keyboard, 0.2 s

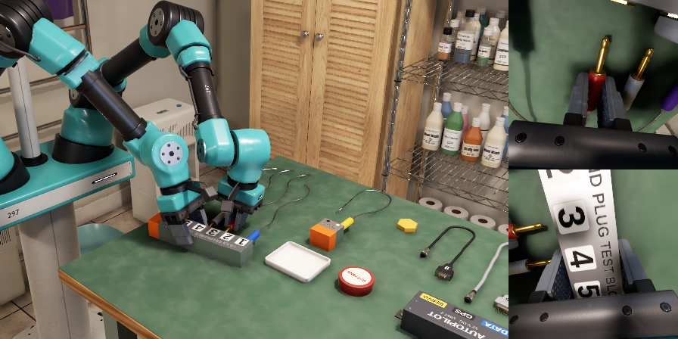R -123 667 1049, 30 94 -17, -49 0 -87, 52. L -30 679 1119, -15 99 3, -88 -15 46, 14. Camera 694, 1 44 90, 100 -2 0

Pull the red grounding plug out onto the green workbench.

R> z14 L> z11
